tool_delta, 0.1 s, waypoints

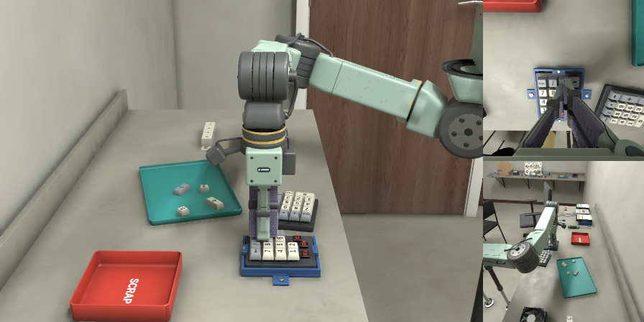R 29 448 782, 0 100 0, 3 0 100, 0. Base. Camera 498, 0 39 92, 100 1 0

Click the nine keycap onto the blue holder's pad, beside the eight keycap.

R500500511500500500501 B499500500
